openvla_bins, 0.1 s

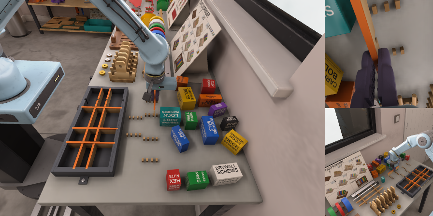R -32 -40 641, -5 69 72, -100 -2 -4, 5. Base. Camera 510, 6 -69 -73

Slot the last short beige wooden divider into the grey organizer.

122 122 122 128 136 140 0 128 128 128
